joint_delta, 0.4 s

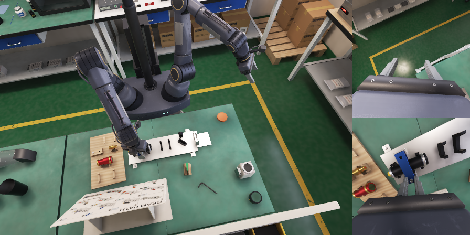R joints -42 35 -31 105 -3 49 -145, 429 -107 88, 0 0 -100, 31 95 0, 16. L joints 24 -28 -17 117 -45 50 31, 204 540 255, 21 50 -84, 86 -50 -8, 74. Torso joints 499. Base. Camera 820 74 1049, -50 4 -87, 18 98 -6

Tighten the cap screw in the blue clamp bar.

R505500508499493500463484 L500500500501499499501500 B500500500
